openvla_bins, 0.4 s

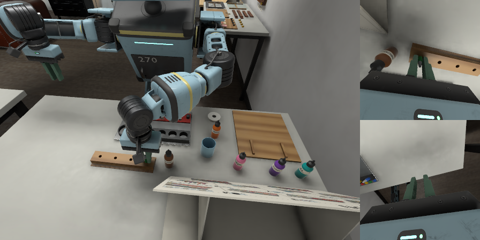R -489 -172 683, -2 71 71, -99 -11 9, 19. L -115 130 578, -1 70 71, -99 -8 6, 12. Base. Camera 543, 2 -70 -71

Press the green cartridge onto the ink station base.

128 128 128 128 128 128 43 128 119 120 128 128 128 0 128 128 128
